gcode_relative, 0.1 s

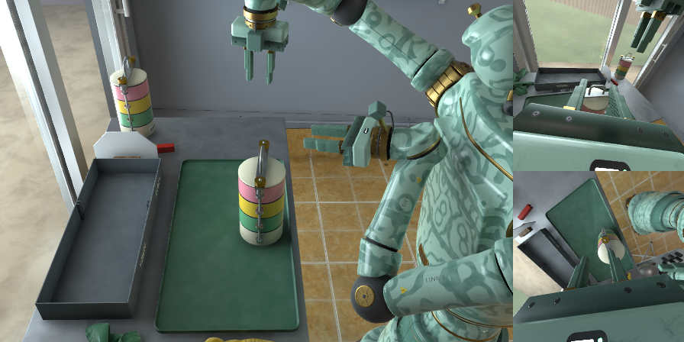R 518 -249 400, 0 0 -100, -96 30 0, 34. L 411 -95 345, 90 -40 -17, -41 -91 0, 40. Base. Camera 545 688 906, -2 -77 -64, -100 2 0

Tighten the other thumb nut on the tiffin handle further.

M2
